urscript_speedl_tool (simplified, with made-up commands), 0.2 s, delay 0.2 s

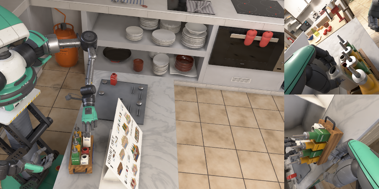R -362 1093 782, 30 7 95, 63 74 -26, 30, tips 15 24 125, 21 70 125, 4 69 125, -12 70 122, -28 72 109. L -189 1072 899, 7 94 -33, -13 33 93, 29, tips 15 -22 125, 23 -66 125, 6 -66 126, -10 -43 56, -22 -42 50. Base. Camera 1232, 6 66 75, 100 -9 0

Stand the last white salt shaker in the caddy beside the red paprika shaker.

right: speedl(in_tool([0.000, 0.000, 0.000, 0.00, 0.00, 0.00]), a=5)
right: rq_move(175)
right: set_thumb([0.000, 0.000, 0.000])
right: set_index([0.000, 0.000, 0.000])
right: set_middle([0.000, 0.000, 0.000])
right: set_ring([0.000, 0.000, 0.000])
right: set_little([0.000, 0.000, 0.000])
left: speedl(in_tool([0.010, 0.002, 0.017, 0.00, 0.00, 0.13]), a=5)
left: rq_move(217)
left: set_thumb([0.000, 0.000, 0.000])
left: set_index([0.000, 0.000, 0.000])
left: set_middle([0.000, 0.000, 0.000])
left: set_ring([0.000, 0.000, 0.000])
left: set_little([0.000, 0.000, 0.000])
set_base([0.000, 0.000, 0.00])
